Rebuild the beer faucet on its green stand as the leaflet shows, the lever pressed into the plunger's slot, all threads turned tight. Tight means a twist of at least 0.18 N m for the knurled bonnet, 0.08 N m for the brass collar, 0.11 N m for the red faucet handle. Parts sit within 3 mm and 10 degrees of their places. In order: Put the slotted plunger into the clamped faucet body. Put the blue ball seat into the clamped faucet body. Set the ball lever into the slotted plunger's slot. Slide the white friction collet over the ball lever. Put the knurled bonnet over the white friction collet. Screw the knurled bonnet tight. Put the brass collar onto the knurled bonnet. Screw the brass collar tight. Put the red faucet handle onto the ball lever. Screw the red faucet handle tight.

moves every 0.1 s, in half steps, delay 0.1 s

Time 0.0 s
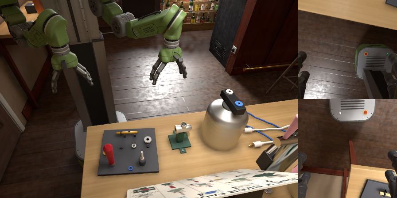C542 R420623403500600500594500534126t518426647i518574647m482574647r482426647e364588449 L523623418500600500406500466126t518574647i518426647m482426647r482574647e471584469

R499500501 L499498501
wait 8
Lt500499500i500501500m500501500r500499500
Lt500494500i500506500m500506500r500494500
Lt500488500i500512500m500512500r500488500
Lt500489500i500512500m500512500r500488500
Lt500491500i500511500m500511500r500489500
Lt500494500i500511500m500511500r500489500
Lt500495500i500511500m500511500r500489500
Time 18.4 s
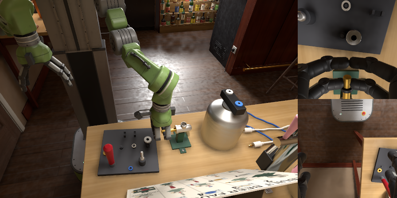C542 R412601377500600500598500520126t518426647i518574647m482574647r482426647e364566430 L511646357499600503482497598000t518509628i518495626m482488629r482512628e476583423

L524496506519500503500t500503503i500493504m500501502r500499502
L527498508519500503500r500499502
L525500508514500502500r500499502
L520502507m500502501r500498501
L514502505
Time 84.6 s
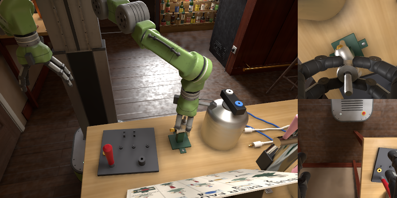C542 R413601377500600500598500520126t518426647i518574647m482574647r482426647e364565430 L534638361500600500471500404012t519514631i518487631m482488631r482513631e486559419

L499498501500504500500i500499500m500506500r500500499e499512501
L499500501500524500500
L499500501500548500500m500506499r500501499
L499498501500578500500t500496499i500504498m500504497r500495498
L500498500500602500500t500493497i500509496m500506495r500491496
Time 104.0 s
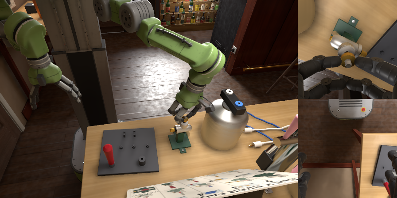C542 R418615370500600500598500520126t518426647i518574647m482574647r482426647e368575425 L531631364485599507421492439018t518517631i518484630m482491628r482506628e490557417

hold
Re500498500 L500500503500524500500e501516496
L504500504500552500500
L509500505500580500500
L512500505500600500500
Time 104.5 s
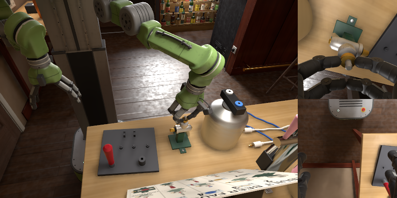C542 R418615371500600500598500520126t518426647i518574647m482574647r482426647e368575425 L532631365487599509411492455018t518517630i518484631m482491628r482506628e490560416

L513500501501610499500
L513500498501612499500
L512500495500612500500
L509500492500612500500
L506500490500612500500
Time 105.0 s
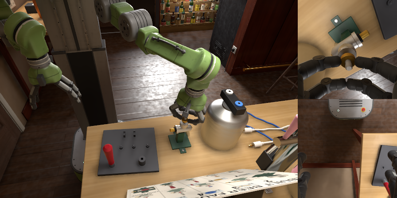C542 R418615370500600500598500520126t518426647i518574647m482574647r482426647e368575425 L536631364501599516415492552018t518517630i518484630m482491628r482506628e488565415

L503500487500612500500
L501500487499612499500
L498500487499612499500
L495500488500612500500
L492500488501612499500
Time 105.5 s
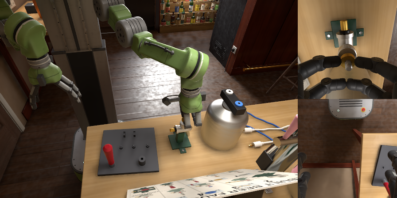C542 R418615370500600500598500520126t518426647i518574647m482574647r482426647e368575425 L538632360515599506504493600018t518517630i518484631m482491628r482506628e483573419

L488500489500612497500
L487500491499612499500
L484500494500612500500
L483500495500612500500
L483500498500612500500
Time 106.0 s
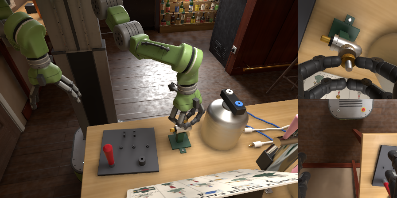C542 R418615370500600500598500520126t518426647i518574647m482574647r482426647e368575425 L536632357513599490589493545017t518517630i518484631m482491628r482506628e481578424

L483500501500612500500
L483500504500612500500
L485500508499610499500
L485500511499610499500
L487500512500608500500
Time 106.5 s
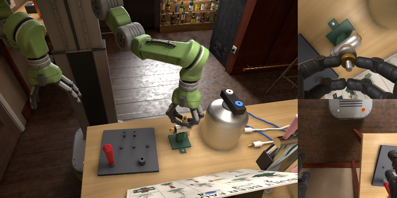C542 R418615370500600500598500520126t518426647i518574647m482574647r482426647e368575425 L531632357498599483583492445017t518517630i518484630m482491628r482506628e482580425

L491500510500590500500
L494500510500564500500
L495500506500534500500
hold
hold
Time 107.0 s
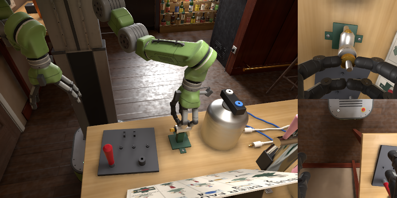C542 R418615370500600500598500520126t518426647i518574647m482574647r482426647e368575425 L530632360488599488527492404017t518517630i518484630m482491628r482506628e485580423

Lt500496499i500505498
Lt500499500i500502500
Lt500501500i500499500m500499500r500501500
L496500502501494501500t500501500m500498500r500502500
L497500497503476500500t500502500i500498500m500497500r500503500
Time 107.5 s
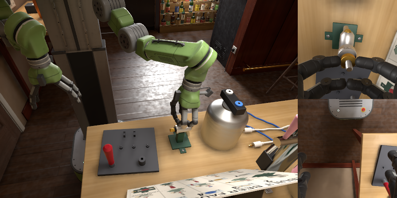C542 R418615370500600500598500520126t518426647i518574647m482574647r482426647e368575425 L530632360488599488527492404019t518519630i518483631m482491628r482507628e485580423

L500500494503452497500t500502500i500497500m500497500r500503500
L502500491507420495500t500506500i500494500m500492501r500508501
L508498488508398497500t500506500i500493500m500489502r500513502
L512500489508388497500t500504500i500496500m500490502r500512502
L512500492508386499500t500499500i500499500
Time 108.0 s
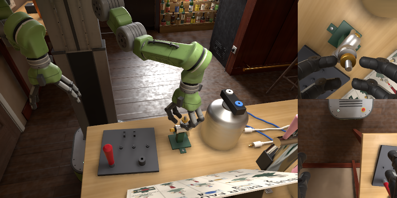C542 R418615370500600500598500520126t518426647i518574647m482574647r482426647e368575425 L531632357497599489581496441032t518525630i518477631m482482629r482517629e484579423

L515500495509386502500t500498500r500504501
L517500499509386502500m500498501
L516500503507386504500
L513500506505386507500r500501500
L512498511503386505500
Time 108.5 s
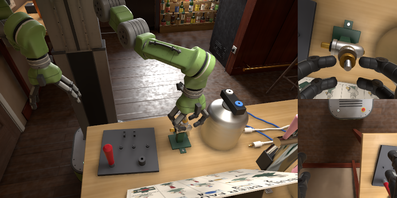C542 R418615370500600500598500520126t518426647i518574647m482574647r482426647e368575425 L536633356502600498590499544031t518523630i518476631m482477631r482523630e486573418

L509498516502386504500
L508498518501386501500
L503498518500386500500
L498498517500388500500
L497498519500386500500e495494512
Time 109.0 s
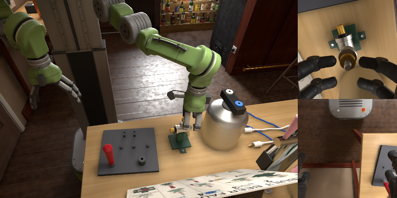C542 R418615370500600500598500520126t518426647i518574647m482574647r482426647e368575425 L538633360500600500503500600031t518523630i518476631m482477631r482523630e488568418

L494498519500386500500
L488498516500386500500
L485498514500386500500
L482498511500386500500
L482498508500386500500
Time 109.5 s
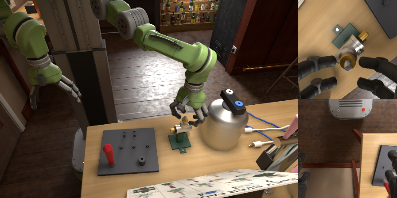C542 R418615370500600500598500520126t518426647i518574647m482574647r482426647e368575425 L536633364500600500413500550031t518523630i518476631m482477631r482523630e485565422

L482498505500386500500e489498506
L480500501500386500500e490504505
L481498497500390500500e493508502
L486498495500410500500e496504499
L490500496500436500500e499498499
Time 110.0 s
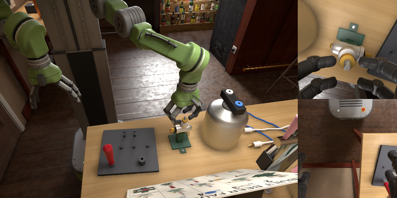C542 R418615370500600500598500520126t518426647i518574647m482574647r482426647e368575425 L532633364500600500413500450031t518523630i518476631m482477631r482523630e482565424

L494498498500464500500e500494497
hold
hold
hold
Lt500494500i500506500m500506500r500495500
Lt500489500i500511500m500511500r500489500
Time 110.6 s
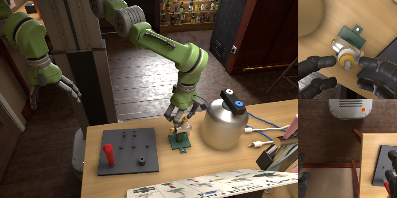C542 R418615370500600500598500520126t518426647i518574647m482574647r482426647e368575425 L531633364500600500427500432031t518523630i518477631m482477631r482523630e482564423

Lt500499500i500503499m500503499r500498500
Lt500498498i500506496m500506496r500494497
L499498501500502500500t500495495i500511493m500508494r500492494
L499498501t500492495i500513492m500511493r500488493
Lt500493497i500512494m500508496r500492496
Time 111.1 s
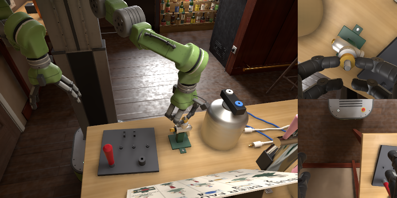C542 R418615370500600500598500520126t518426647i518574647m482574647r482426647e368575425 L531633364500600500426500432018t518517629i518483629m482488627r482512627e482564423

L499496501499504499500t500491497i500514494m500506499r500494499
L502496504499522499500t500490497i500515494m500504500r500496500
L505496507500546500500t500490496m500504500r500496500
L509498508500576500500i500515493m500504499
L513500506500600500500
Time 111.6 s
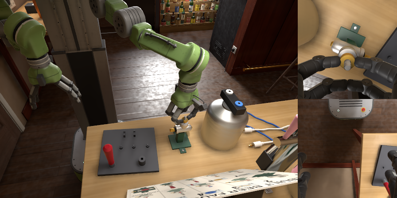C542 R418615370500600500598500520126t518426647i518574647m482574647r482426647e368575425 L532633364500600500412500453017t518516631i518483630m482494626r482507626e482565424

L514500505500610500500
L516498500500612500500
L515498498499612499500
L514498494499612499500
L512498489500612500500
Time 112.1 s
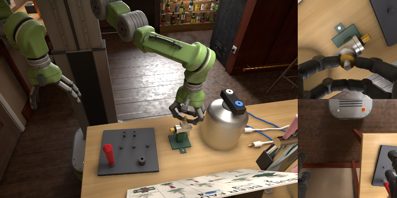C542 R418615370500600500598500520126t518426647i518574647m482574647r482426647e368575425 L536633364500600500415500553017t518516630i518483630m482494626r482507626e485568422

L509500487500612500500
L505500486499612499500
L503498484499612499500
L499498483500610500500
L495498485500610500500
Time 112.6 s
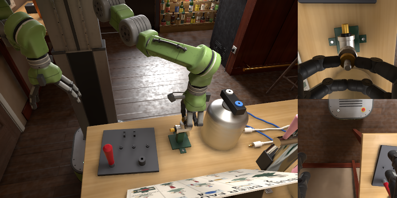C542 R418615370500600500598500520126t518426647i518574647m482574647r482426647e368575425 L538633360499600500505500600017t518516631i518484630m482494626r482507626e488571419

L492498485499612499500
L488498487499612499500
L485498490499612499500
L483498493500612500500
L481498497500612500500
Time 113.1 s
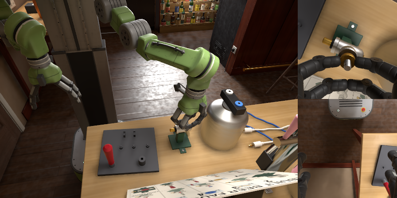C542 R418615370500600500598500520126t518426647i518574647m482574647r482426647e368575425 L536633357500600500590500545017t518516630i518483630m482494626r482507626e488574417

L480500498500612500500
L480500504500612500500
L481498507500612500500
L482498511499612499500
L485500514500606500500
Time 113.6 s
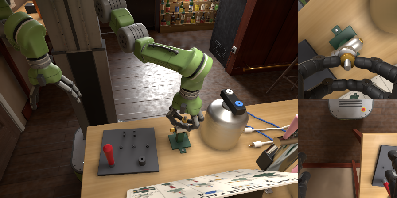C542 R418615370500600500598500520126t518426647i518574647m482574647r482426647e368575425 L531633357500600500582500443017t518516631i518483630m482494626r482507626e485578418

L489500512500588500500
L494498510500564500500
L496498507500534500500
hold
hold
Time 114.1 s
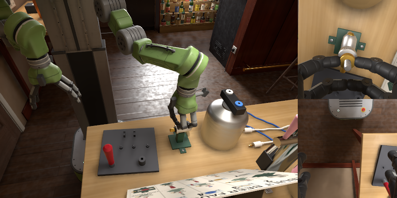C542 R418615370500600500598500520126t518426647i518574647m482574647r482426647e368575425 L530633359500600500535500406017t518516631i518483630m482494626r482507626e483581420

Lt500492496i500512494m500503498
Lt500497498i500504498m500501499r500499499
Lt500501500i500500501m500499500r500501500
L499498501500496500500t500501500i500499500
L499498499500476500500t500502500i500499500m500498500r500502500
L501500496500452500500t500502500i500498499m500497500r500503500
L505500491500422500500t500505499i500494499m500492501r500508501
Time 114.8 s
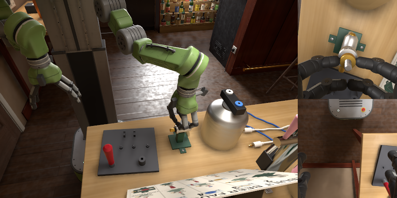C542 R418615370500600500598500520126t518426647i518574647m482574647r482426647e368575425 L530633359500600500547500412021t518519631i518482631m482492626r482508626e484580420

L509498490500400500500t500508501i500492500m500487503r500512503
L514496491500390500500t501505500i500495500m500488503r500511503
L515496495500388500500t501501500i500499500m500491503r500508503
L514498499500388500500r500505502
L514498502500388500500t500498500
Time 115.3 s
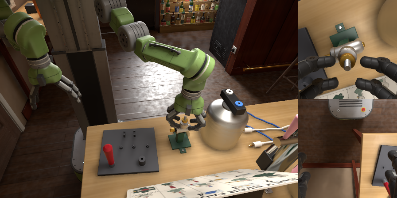C542 R418615370500600500598500520126t518426647i518574647m482574647r482426647e368575425 L533633356499600500599501489034t519525631i518475631m482478630r482521630e486576417

L514498505499390499500
L513498509499390499500
L512498513500388500500
L508498515501388501500
L507498517500388500500
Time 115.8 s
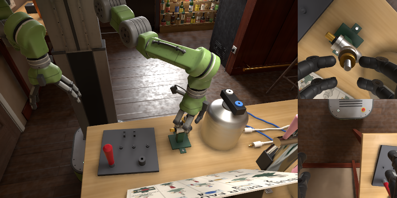C542 R418615370500600500598500520126t518426647i518574647m482574647r482426647e368575425 L538633358500600500558501581032t519523631i518476631m482477630r482523631e488572417

L503498518500390500500
L498498517500390500500
L495498517500388500500
L491498519500388500500
L490498518500390500500
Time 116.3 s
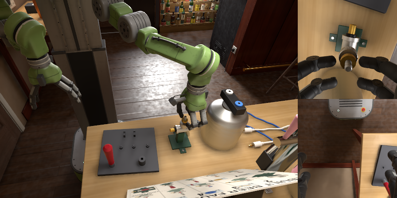C542 R418615370500600500598500520126t518426647i518574647m482574647r482426647e368575425 L538633362500600500457500590031t519523631i518476631m482477630r482523631e487568420

L485498514500388500500
L484498509500388500500
L483498507500388500500
L480498504500388500500
L480498501500388500500
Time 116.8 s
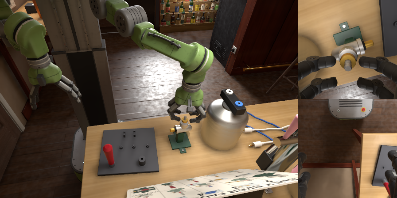C542 R418615370500600500598500520126t518426647i518574647m482574647r482426647e368575425 L534633365500600500400500507031t519523631i518476631m482477630r482523631e484564423

L481500497499392501500
L486498495499412501500
L490498496501438501500
L496498499500466500500
hold
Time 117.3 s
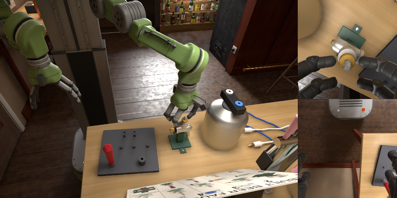C542 R418615370500600500598500520126t518426647i518574647m482574647r482426647e368575425 L531633364500600500426500433031t519523631i518476631m482477630r482523631e482560423

hold
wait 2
Lt500497500i500503500m500502500r500497500
Lt500491500i500508500m500508500r500492500e501506499
Lt500489500i500512500m500511500r500489500
Re500498500 Lt500499499i500503499m500503499r500497499e500512500
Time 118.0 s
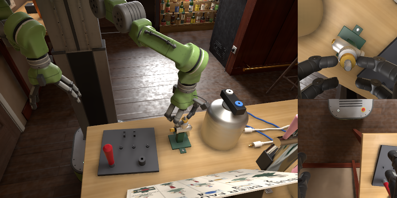C542 R418615370500600500598500520126t518426647i518574647m482574647r482426647e368575425 L531633364500600500427499432022t519518631i518480631m482481630r482519631e482560423

L499498501t500498497i500506496m500505497r500495496
Lt500494494i500511492m500508494r500491493
L499498501500502500500m500509494
L499498501500506500500t500490496i500513494m500509496r500491496
L500496503500522500500i500514495r500494499
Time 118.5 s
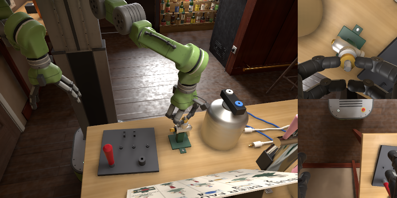C542 R418615370500600500598500520126t518426647i518574647m482574647r482426647e368575425 L531634364500600500426500433017t519516629i518483629m482492624r482507625e482562423

L505496507500546500500t500490496i500514494m500504500
L509498508499576499500i500515493m500504499
L513498506499600499500
L516498503500610500500
L516498500500612500500
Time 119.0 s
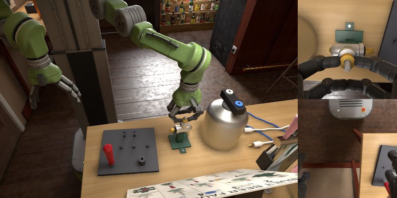C542 R418615370500600500598500520126t518426647i518574647m482574647r482426647e368575425 L533633365500600500400500492017t519516630i518483630m482493626r482506626e483564423

L515498498499612499500
L514498494499612499500
L512498489501612499500
L509498487501612499500
L505498486499612499500
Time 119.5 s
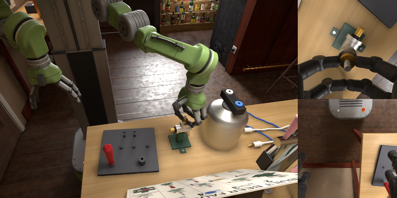C542 R418615370500600500598500520126t518426647i518574647m482574647r482426647e368575425 L538633363500600500445500583016t519516630i518484630m482493626r482506626e486567421

L503498484499612499500
L499498483500612500500
L495498485500610500500
L492498485500610500500
L488498487500612500500
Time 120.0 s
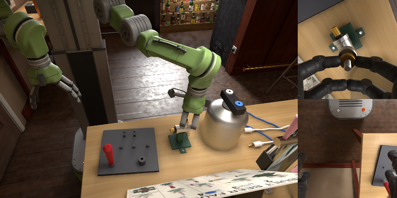C542 R418615370500600500598500520126t518426647i518574647m482574647r482426647e368575425 L538634359500600500545500589016t519516630i518483630m482493626r482506626e488570418

L485498490500612500500
L483498493499610499500
L481498497500612500500
L480498501500612500500
L480498504500612500500
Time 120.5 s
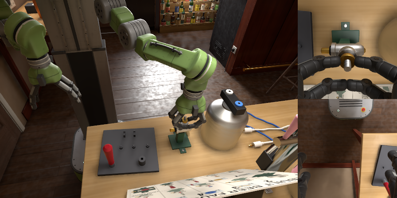C542 R418615370500600500598500520126t518426647i518574647m482574647r482426647e368575425 L534634356500600500600500504016t519516630i518483630m482493626r482506626e487574417

L481498507500612500500
L482498511500612500500
L485498514500608500500
L489498512500588500500
L494498510500562500500
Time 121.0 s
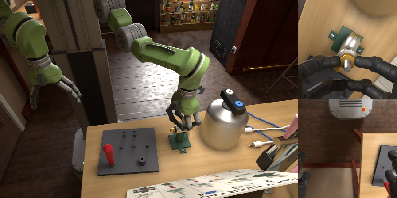C542 R418615370500600500598500520126t518426647i518574647m482574647r482426647e368575425 L530634358500600500555500416016t519516630i518484630m482493626r482506626e484578419

L496498507500534500500
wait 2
Lt500492496i500511494r500497498
Lt500497499i500504499m500501500r500499500
Lt500501500i500500501m500499500r500501500
L499498501500494500500t500501500i500499500
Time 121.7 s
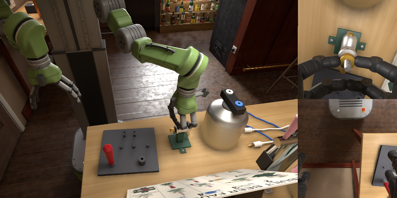C542 R418615370500600500598500520126t518426647i518574647m482574647r482426647e368575425 L530634359500600500535500406017t519516631i518483630m482493626r482506626e483579420

L499500499500476500500t500502500i500499500m500498500r500502500
L502500494500452500500t500502499i500498499m500497500r500503500
L505498491500422500500t500505499i500494499m500492501r500508501
L509498490500400500500t500508501i500492500m500488503r500513503
L512498492500392500500t500504500i500494500m500489503r500512503
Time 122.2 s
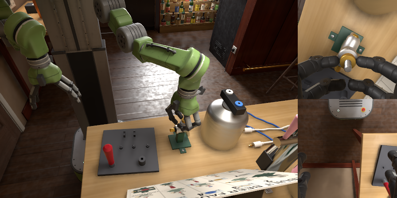C542 R418615370500600500598500520126t518426647i518574647m482574647r482426647e368575425 L531634358500600500566500425024t519520630i518480630m482489626r482510626e484578419

L515498495500388500500i500499500m500492503r500509503
L516498500500388500500m500495502
L514496502499388499500t500499500
L514498505500388500500
L513498509500388500500
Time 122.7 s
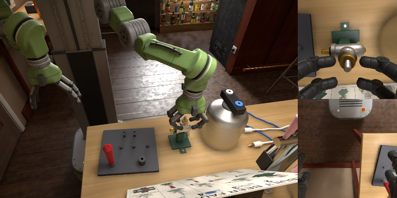C542 R418615370500600500598500520126t518426647i518574647m482574647r482426647e368575425 L535634356500600500598500520033t519524630i518476630m482477630r482523630e487573417

L512496511500388500500
L509498516500388500500
L507498517500390500500
L503498518500390500500
L498498520500388500500
